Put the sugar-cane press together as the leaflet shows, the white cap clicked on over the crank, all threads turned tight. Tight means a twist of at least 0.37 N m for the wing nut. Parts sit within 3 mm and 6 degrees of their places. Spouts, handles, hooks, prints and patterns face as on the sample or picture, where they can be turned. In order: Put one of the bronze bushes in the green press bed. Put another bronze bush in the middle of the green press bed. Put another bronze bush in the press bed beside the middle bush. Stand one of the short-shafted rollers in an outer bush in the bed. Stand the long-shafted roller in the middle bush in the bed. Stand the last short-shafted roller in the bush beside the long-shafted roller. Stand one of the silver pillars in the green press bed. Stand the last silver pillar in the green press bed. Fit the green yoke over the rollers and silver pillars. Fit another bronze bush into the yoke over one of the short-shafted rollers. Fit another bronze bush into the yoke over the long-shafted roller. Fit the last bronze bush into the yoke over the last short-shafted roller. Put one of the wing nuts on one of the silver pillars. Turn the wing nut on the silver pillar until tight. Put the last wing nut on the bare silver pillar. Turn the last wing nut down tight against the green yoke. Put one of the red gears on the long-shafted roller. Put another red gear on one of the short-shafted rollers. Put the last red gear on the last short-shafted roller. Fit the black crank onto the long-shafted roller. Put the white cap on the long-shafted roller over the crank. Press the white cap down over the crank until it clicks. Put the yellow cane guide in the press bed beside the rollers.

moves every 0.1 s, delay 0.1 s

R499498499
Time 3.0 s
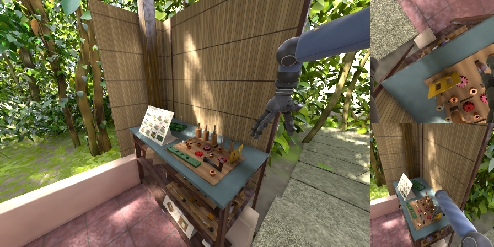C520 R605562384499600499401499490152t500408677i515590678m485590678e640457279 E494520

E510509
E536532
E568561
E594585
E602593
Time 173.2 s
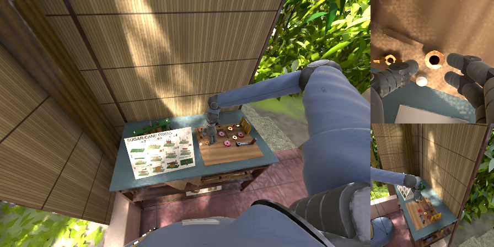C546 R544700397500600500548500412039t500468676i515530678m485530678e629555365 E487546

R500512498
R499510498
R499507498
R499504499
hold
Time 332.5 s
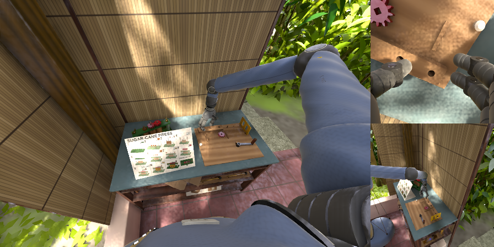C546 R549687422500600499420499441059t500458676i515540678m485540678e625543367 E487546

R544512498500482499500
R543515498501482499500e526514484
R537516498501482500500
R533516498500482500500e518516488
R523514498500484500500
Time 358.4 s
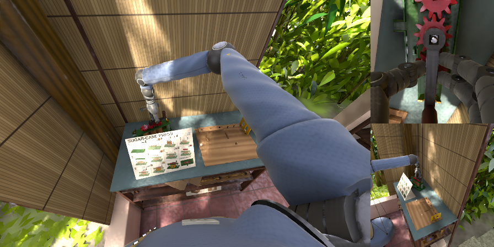C546 R442670422500600503453497588013t500481676i515517678m485517678e538545385 E487546

hold
R499500498
R499499498
hold
Rt500510496i500492497m500491497
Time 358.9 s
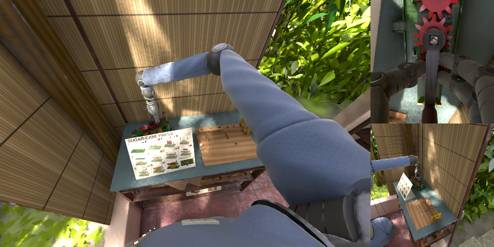C546 R442671422500600503453497588013t500481676i515517678m485517678e538546385 E487546

Rt500503499i500497499m500497499
Rt500499500i500501500m500501500
Rt500498500i500502500m500502500
Rt500497500i500503500m500503500
Rt500497500i500504500m500504500
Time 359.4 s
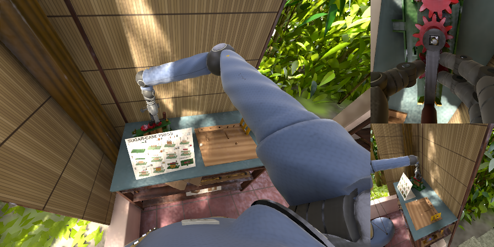C546 R442671422500600503453497588018t500479676i515519678m485519678e538546385 E487546

Rt500497500i500503500
Ri500503500m500503500
Ri500502500
hold
Ri500501500m500501500
Rt500499500
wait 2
R499495499
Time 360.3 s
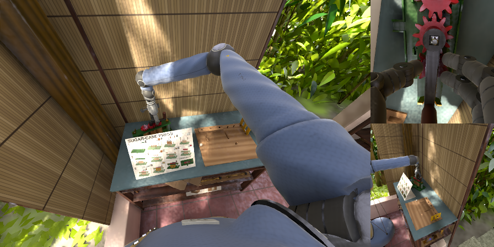C546 R442671422500600503453497588026t500475676i515524678m485524678e538546385 E487546

R499490499
R499481498500499500500
R500472498m500499500
R500462499500498500500t500501500e500476498
R502456498500497499500e498460495
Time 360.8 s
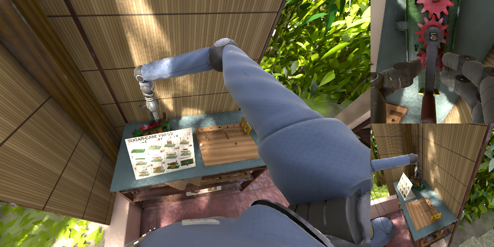C546 R443662422500600503452497588026t500475676i515524678m485523678e539541384 E487546

R509451498500495499500e506455494
R520454498499494500500e519465496
R536472498499494500500e534481499
R547492498499494500500e542495501
R551508497499495499500e543503501
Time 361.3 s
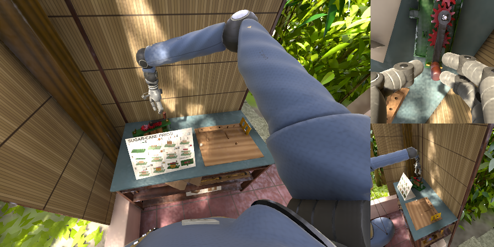C546 R457643422500600503442497582025t500476676i515524678m485523678e555521383 E487546

R550516496499495499500e543506500
R548520493499495500500e543508499
R548519490499496500500
R548519488499496499500
R548519486499496499500
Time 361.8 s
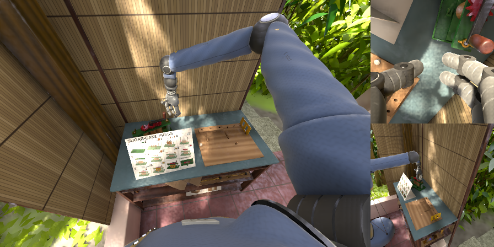C546 R482652419500600502436498577025t500476676i515524678m485523678e574524382 E487546

R547519484499496500500
R547519482500496500500
R545519480500495499500
R543519477499495499500
R542519475499496500500
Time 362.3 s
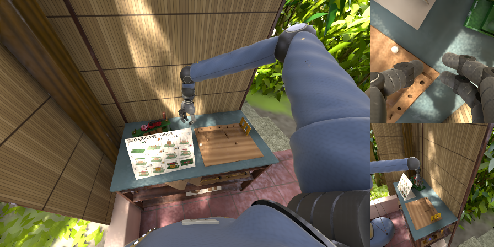C546 R509664408500600501429499571025t500476676i515524678m485523678e602531376 E487546

R542521474499496500500
R539526476500495500500
R533533479500495499500e527518490
R524540483499495499500e516521495
R516543488499495500500e508526498
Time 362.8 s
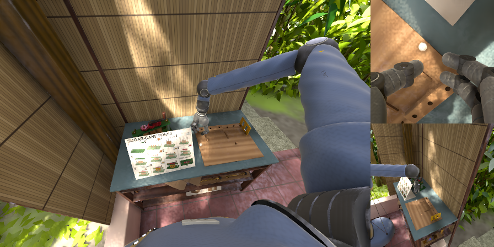C546 R527679398500600501424499565025t500476676i515524678m485523678e617538371 E487546

R509541493500496500500e501525501
R504536496500497500500
R502526497e502526500
R501519498500499500500
R500512499
